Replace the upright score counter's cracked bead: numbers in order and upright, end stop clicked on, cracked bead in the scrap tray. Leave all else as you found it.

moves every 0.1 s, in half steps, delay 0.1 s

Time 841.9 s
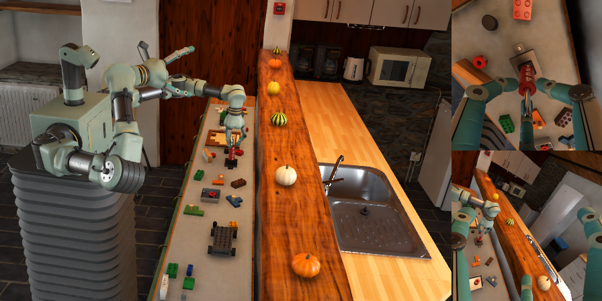C527 R467601585565507576576496435142t500418647i571541647m429541647e437645491 L520716703500600500600500505031t500524646i520488646m480488647e451657721

L488416504498494502500
L477434511499490506500
L459472528497484508500
L441512543498482512500
L427554555498480512500
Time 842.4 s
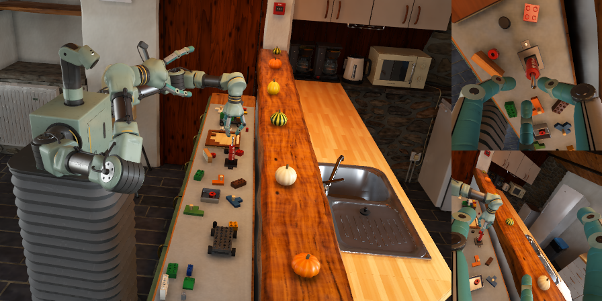C527 R467601585565507576576496436142t500418647i571541647m429541647e437645491 L516706706496600499599504512035t500526646i522487646m478487647e449652724

L419582560498478514500
L419604558498476514500
L427612553498476514500
L443604538498480512500
L461588526499484508500
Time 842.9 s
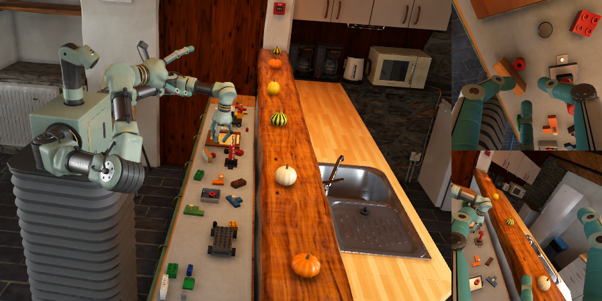C527 R467601586565507576576496436142t500418647i571541647m429541647e437645491 L503723716488599496596512525035t500526646i522487646m478487647e441659731

L479556511499490506500
L489530506
hold
hold
hold
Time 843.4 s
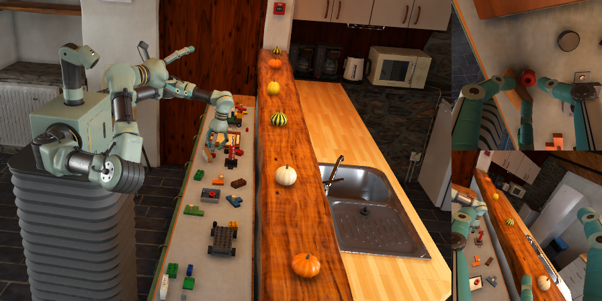C527 R467601585565507576576496435142t500418647i571541647m429541647e437646491 L499732719485599495594516530035t500526646i522487646m478487647e438664733

hold
L498508498
L498518498
L497528496
L497532496
L498534498
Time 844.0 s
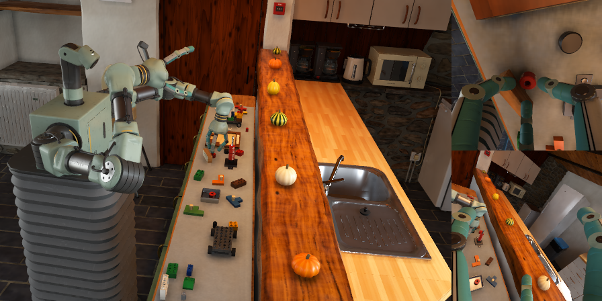C527 R467601585565507576576496435142t500418647i571541647m429541647e437646491 L499735719485599495594516530035t500526646i522487646m478487647e439666732

L498532498
L498524498
hold
hold
hold
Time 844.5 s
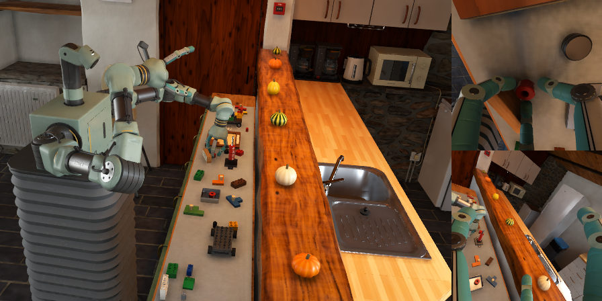C527 R467601585565507576576496436142t500418647i571541647m429541647e437646491 L499741719485599495594516530035t500526646i522487646m478487647e439668732

hold
Lt500497500i497502500m503502500
Lt500496500i496502500m504503500
Li496502500m504503500
Lt500496500i496502500m504503500
Lt500498500i497502499m503502499
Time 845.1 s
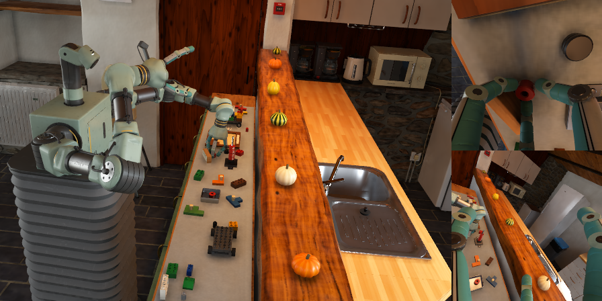C527 R467601585565507576576496436142t500418647i571541647m429541647e437646491 L499741719485599495594516530027t500521646i519489647m481490647e439668732

Lt500495498i493504496m507504496
Lt500492497i488507494m512506494
Lt500491496i488507494m513506494
Lm512505494
hold
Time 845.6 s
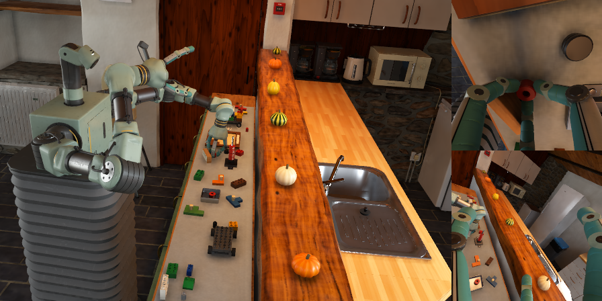C527 R467601585565507576576496436142t500418647i571541647m429541647e437646491 L499741719485599495594516530021t500519645i517491645m484492645e439668732

L498492498t500493497m511505495
L498478498
L498460498500498498500
L501442494500492500500
L509428491500482500500
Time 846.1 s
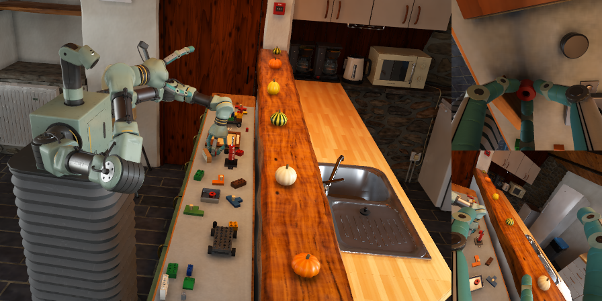C527 R467601585565507576576496436142t500418647i571541647m429541647e437646491 L500737719485599495594516531021t500519645i517491645m484492645e439666732

L522412481500470500500
L534400471500460500500
L547392461500454500500
L552390456502450500500
L558390454502448500500
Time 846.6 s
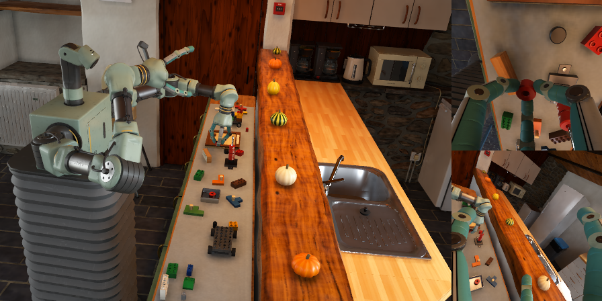C527 R467601585565507576576496435142t500418647i571541647m429541647e437646491 L506719714487599491583516553021t500519645i517491645m484492645e444660729

L560394449502448500500
L558406452500450500500
L552424454500450500500
L543456464500452500500
L532484471500456500500i488505494
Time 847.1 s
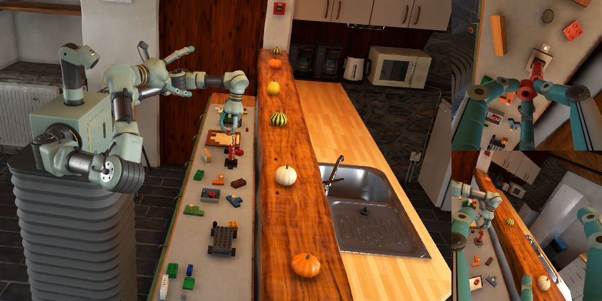C527 R467601585565507576576496435142t500418647i571541647m429541647e437645491 L518703705490599488561516578021t500519645i517491645m484492645e453652719

L518500481500468500500
hold
hold
hold
hold
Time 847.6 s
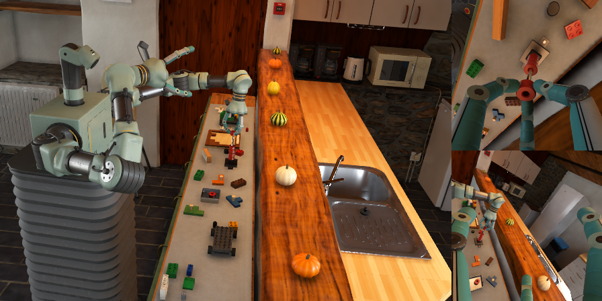C527 R467601585565507576576496436142t500418647i571541647m429541647e437645491 L520704703492599486550516585021t500519645i517491645m484492645e455653717

hold
L497502496505500495500
L497506496509500493500
L495510497511500492500
L495512497
L495518497
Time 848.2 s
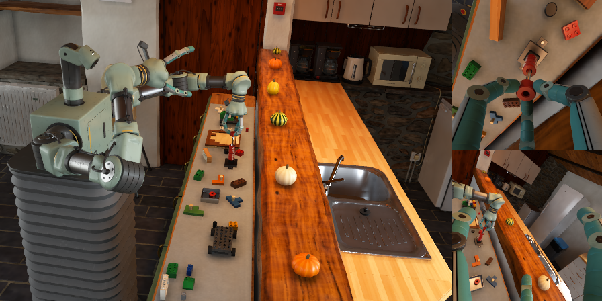C527 R467601585565507576576496436142t500418647i571541647m429541647e437645491 L521705703495599490550511586021t500519645i517491645m484492645e453654719

L496524499502500498500
L498536498
L498544498t500492496m512504495
L498550498
L496546499
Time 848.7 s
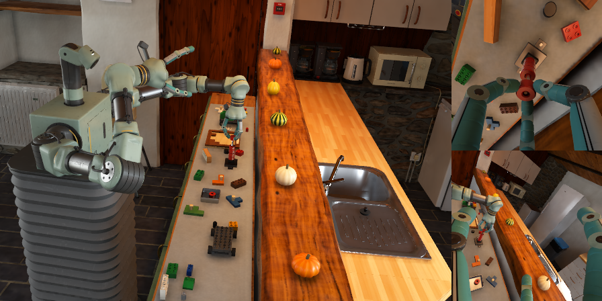C527 R467601585565507576576496436142t500418647i571541647m429541647e437645491 L521711703496600492550509586021t500518645i517490645m484491645e453658720

L495534497
hold
hold
hold
hold
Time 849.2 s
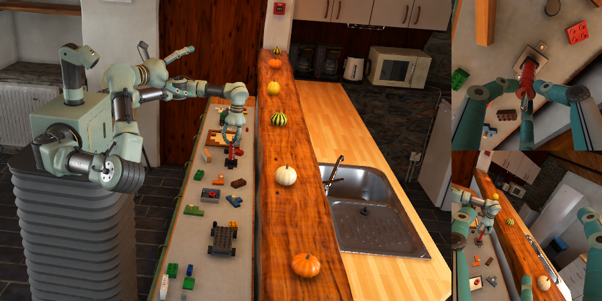C527 R467601585565507576576496436142t500418647i571541647m429541647e437645491 L520717703496600492550509586021t500518645i517490645m484491646e453661720

hold
L498496498t500495498i491505496m509503496
Lt500498499i497502499m503501499
L498494498t500501500i501500500m499500500
L498490498t500502500i502499500m498499500
L498470498t500503500i502498500m497498500
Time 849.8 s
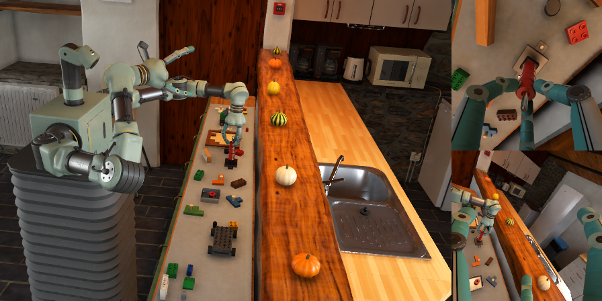C527 R467601585565507576576496435142t500418647i571541647m429541647e437645491 L521717703496600492550509586025t500520645i519490646m482491646e453661720

L496448499t500504500i503498500m497498500
L496428501502504500500t500506500i505497500m494496500
L493422507502510500500t500506501i505497501m495496501
L490434530502520498500m496497501
L484460559503530495500
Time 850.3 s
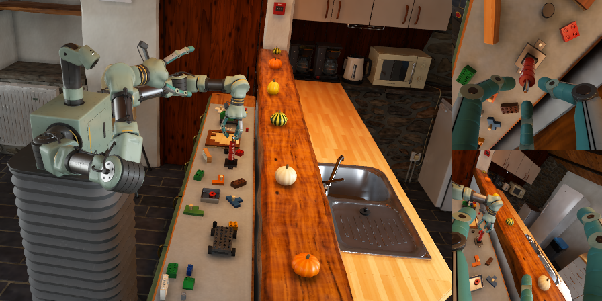C527 R467601585565507576576496436142t500418647i571541647m429541647e437645491 L520706704496600492554509584039t500527646i524486646m476486646e453654720

L478496592505538495500t500501500
L475530611505544495500t500501500
L475566612505546495500
L476594602505548495500
L481616579507548495500
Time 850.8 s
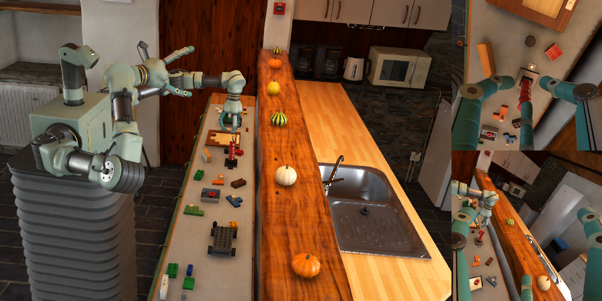C527 R467601586565507576576496436142t500418647i571541647m429541647e437645491 L517712723497600496575504566041t500529646i525486647m476486647e447656725

L486626557507546493500
L490616532505540495500
L492596517503532495500
L493562507
hold
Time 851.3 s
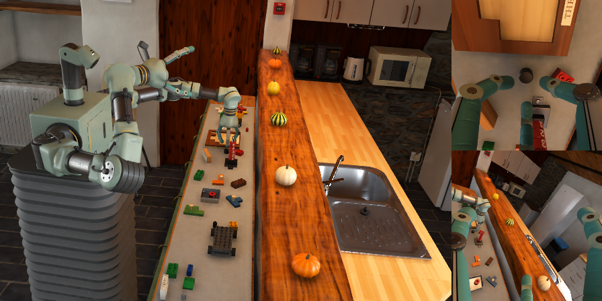C527 R467601585565507576576496435142t500418647i571541647m429541647e437646491 L515733731500600499589501545041t500529646i525486647m476486647e445666728

L496510499502504498500
hold
hold
hold
L498514498t500497500i496502500m504502500
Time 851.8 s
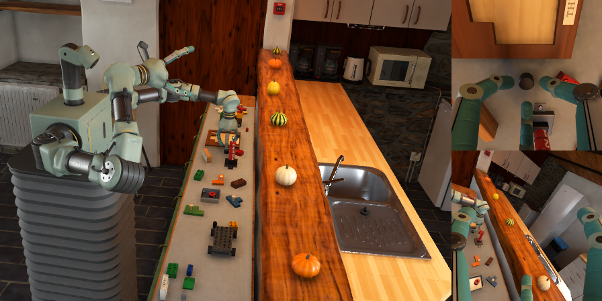C527 R467601585565507576576496435142t500418647i571541647m429541647e437646491 L515735731500600500590500544041t500529646i525486647m476486647e444667728

L498532498t500489500i491505500m509505500
L498538498t500497499i496502498m505503498
L498534498t500499500i498501500m502501500
L496520499t500501500i499500500m501501500
Lt500494499i494503498m506503498
